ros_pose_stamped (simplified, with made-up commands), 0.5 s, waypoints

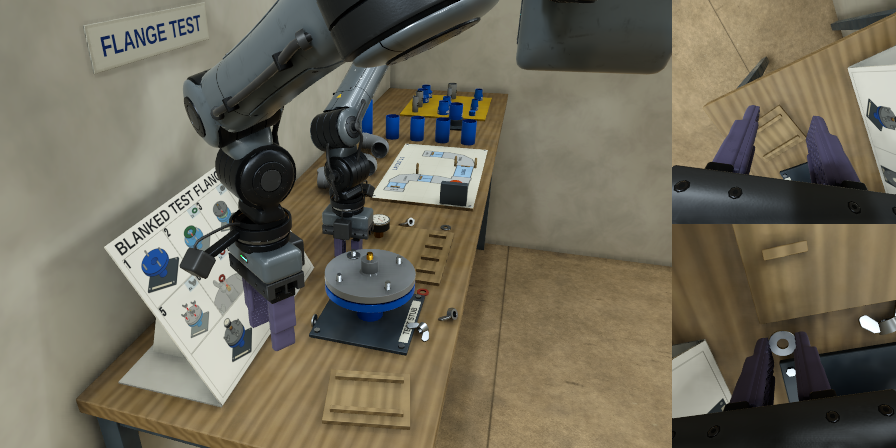R 378 -50 39, 0 0 -100, -100 0 0, 23. L 336 400 214, 0 0 -100, 81 -58 0, 47. Base. Camera 74 893 636, 29 -84 -45, -95 -32 -3
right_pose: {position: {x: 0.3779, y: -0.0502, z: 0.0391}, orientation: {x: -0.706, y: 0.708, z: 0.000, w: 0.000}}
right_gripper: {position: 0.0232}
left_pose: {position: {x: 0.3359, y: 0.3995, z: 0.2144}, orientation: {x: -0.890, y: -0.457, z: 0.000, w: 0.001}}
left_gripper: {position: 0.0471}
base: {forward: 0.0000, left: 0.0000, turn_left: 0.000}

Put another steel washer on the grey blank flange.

right_pose: {position: {x: 0.3589, y: -0.0431, z: 0.1129}, orientation: {x: -0.707, y: 0.707, z: 0.000, w: 0.000}}
right_gripper: {position: 0.0000}
left_pose: {position: {x: 0.3361, y: 0.3998, z: 0.2144}, orientation: {x: -0.890, y: -0.457, z: 0.000, w: 0.001}}
base: {forward: 0.0001, left: 0.0002, turn_left: 0.000}
